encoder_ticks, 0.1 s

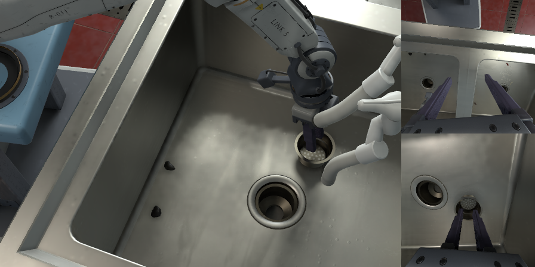R joints -13 62 84 -13 26 45, 804 -90 608, 16 -6 -99, 36 93 0, 22. L joints -12 9 124 0 46 12, 597 119 847, 0 0 -100, 0 100 0, 80. Torso joints 546. Camera 723 -608 1531, -13 47 -87, 98 17 -5
1901,2752,3009,1902,2345,2561,22,1915,2154,3461,2050,2576,2180,80,546

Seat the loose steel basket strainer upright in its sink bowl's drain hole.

1904,2782,2990,1897,2333,2564,22,1914,2154,3461,2050,2576,2180,80,546
